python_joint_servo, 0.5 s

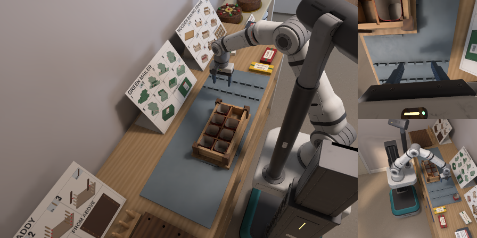R joints -65 32 96 0 53 63, 299 505 125, 0 0 -100, -3 100 0, 69. Torso joints 512. Base. Camera -560 184 1033, 49 37 -79, 43 -89 -15
arm.servo_j([-1.129, 0.552, 1.670, 0.001, 0.921, 1.102])
arm.gripper.move(0.069)
torso.move(0.512)
base.move(0.000, 0.000, 0.000)

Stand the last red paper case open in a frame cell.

arm.servo_j([-0.983, 0.835, 1.204, -0.001, 1.098, 0.919])
